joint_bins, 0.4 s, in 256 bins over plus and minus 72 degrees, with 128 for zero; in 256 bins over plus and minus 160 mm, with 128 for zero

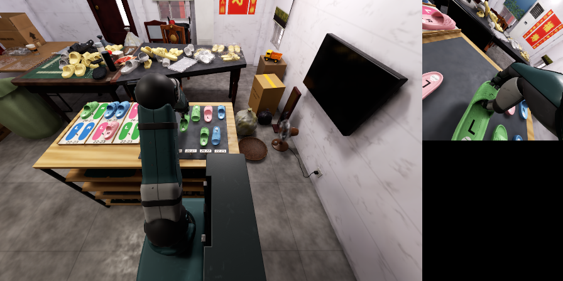R joints 87 36 100 3 3, 108 -629 108, 3 -7 -100, 1 -100 7, 32, tips 16 23 124, 21 70 125, 4 70 125. Torso joints 599. Base. Head -90 50. Camera -61 96 746, 0 -64 -77, -100 0 0

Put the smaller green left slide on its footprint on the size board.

128 128 128 128 128 45 128 128 128 128 128 128 128 128 128 128 164 128 128 128 128
